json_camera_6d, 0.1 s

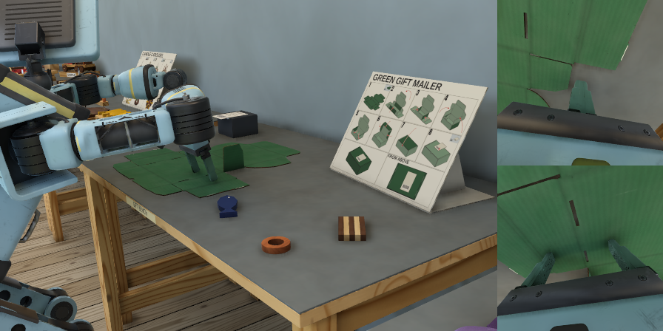R -128 19 1616, 30 87 40, -52 -21 83, 100. L -232 -88 1945, 6 96 27, -53 -20 82, 0. Base. Camera 473, -6 -96 -28
{"right": {"position": [-0.128, 0.019, 1.616], "rotation": [-0.800, 0.455, -0.390, -0.522, -0.207, 0.828], "gripper": 0.100}, "left": {"position": [-0.232, -0.088, 1.945], "rotation": [-0.843, 0.199, -0.500, -0.535, -0.200, 0.821], "gripper": 0.000}, "base": [0.000, 0.000, 0.000]}

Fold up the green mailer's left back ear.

{"right": {"position": [-0.126, 0.034, 1.620], "rotation": [-0.806, 0.442, -0.394, -0.523, -0.219, 0.824], "gripper": 0.100}, "left": {"position": [-0.229, -0.087, 1.946], "rotation": [-0.843, 0.197, -0.501, -0.535, -0.200, 0.821], "gripper": 0.001}, "base": [0.000, 0.000, 0.000]}
